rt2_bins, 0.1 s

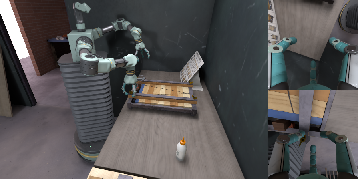R 337 -435 133, 0 0 -100, -71 -70 0, 48, tips 0 -35 148, 27 15 146, -27 15 146. L 547 33 240, 23 -8 -97, -93 -31 -20, 100, tips 0 58 147, 51 -29 146, -50 -29 147. Base. Camera 186 -1344 663, 16 86 -48, 98 -20 -3

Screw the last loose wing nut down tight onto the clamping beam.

0 121 128 128 128 128 125 170 128 128 128 128 128 128 128 128 128 128 128 128 128 128 128 75 128 128 128 128 128 128 128 128 128 128 128 128
